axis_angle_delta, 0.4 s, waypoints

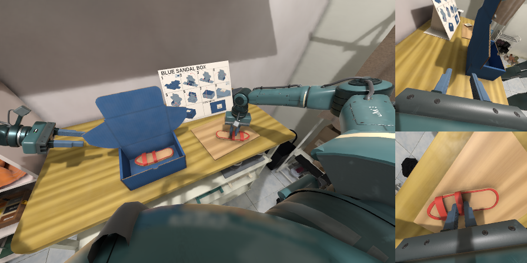R 455 -402 37, 1 -1 -100, 53 85 0, 14. L 583 223 157, -1 -86 -50, -100 -1 2, 44. Base. Head -25 45. Camera 103 -34 524, 64 -30 -71, -42 -91 0

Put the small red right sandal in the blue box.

right position: 0.0 0.0 0.6; rotation: -0.72 -0.62 -0.32 0.1; gripper: 0.8
left position: 0.0 0.0 0.0
base: 0.0 0.0 0.0
